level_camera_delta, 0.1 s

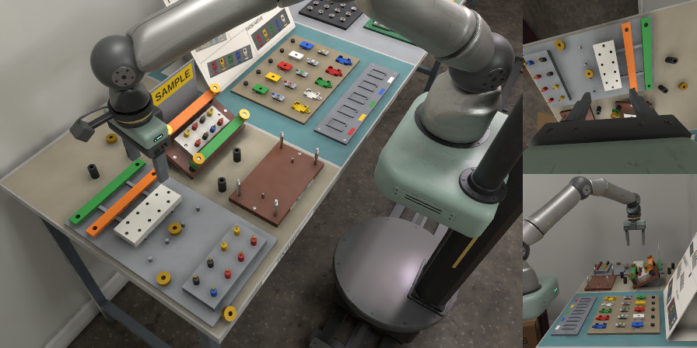R -200 601 524, 0 100 0, -76 0 65, 70. Base. Camera 755, 1 77 64, 100 -2 0

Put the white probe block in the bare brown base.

R480542480500487501500 B500500500
